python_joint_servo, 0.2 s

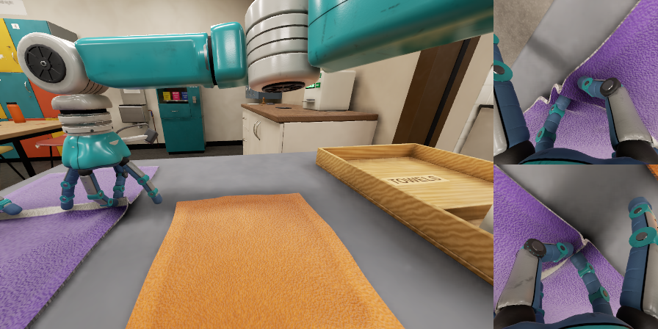R joints 86 12 -72 59 82 -87 -92, 513 20 27, -1 1 -100, -91 41 1, 0, tips 0 -13 120, 76 0 122, 0 1 119, -76 0 122. L joints 79 38 -73 55 -94 83 8, 608 248 16, 0 1 -100, 91 -42 0, 16, tips 0 12 124, 97 0 108, 0 -17 124, -96 0 108. Torso joints 356. Base. Camera 157 -48 205, 80 -48 -37, -52 -86 0
right.servo_j([1.498, 0.201, -1.250, 1.030, 1.426, -1.515, -1.609])
right.gripper.move(0.000)
right.move_thumb(0.000, -0.013, 0.120)
right.move_index(0.076, 0.000, 0.122)
right.move_middle(0.000, 0.001, 0.119)
right.move_ring(-0.076, 0.000, 0.122)
left.servo_j([1.383, 0.667, -1.276, 0.967, -1.637, 1.443, 0.138])
left.gripper.move(0.016)
left.move_thumb(0.000, 0.012, 0.124)
left.move_index(0.097, 0.000, 0.108)
left.move_middle(0.000, -0.017, 0.124)
left.move_ring(-0.096, 0.000, 0.108)
torso.move(0.356)
base.move(0.000, 0.000, 0.000)

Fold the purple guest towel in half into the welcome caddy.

right.servo_j([1.498, 0.200, -1.250, 1.028, 1.427, -1.515, -1.610])
right.move_thumb(0.000, 0.013, 0.101)
right.move_middle(0.000, -0.032, 0.082)
left.servo_j([1.382, 0.665, -1.277, 0.964, -1.637, 1.442, 0.136])
left.gripper.move(0.000)
left.move_thumb(0.000, 0.006, 0.123)
left.move_index(0.096, 0.000, 0.109)
left.move_middle(0.000, -0.012, 0.123)
